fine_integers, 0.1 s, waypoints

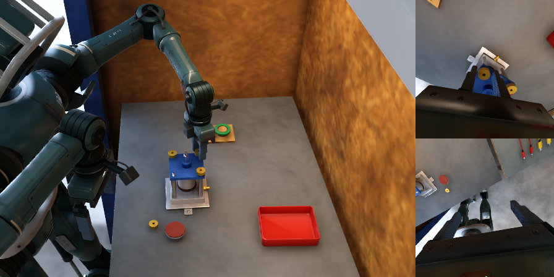R 299 -186 365, 0 0 -100, 0 -100 0, 110. L 418 262 139, 0 0 -100, 59 -81 0, 34. Base. Camera 610 -768 1105, -12 74 -66, 98 17 2
29894,-18631,36539,-31410,3,5,11000,41754,26232,13866,-29869,-9727,76,3424,0,0,0

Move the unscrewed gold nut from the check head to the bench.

29899,-18630,36561,-31410,3,-1,11000,41736,26253,13816,-30625,-7095,107,3424,-25,-7,0
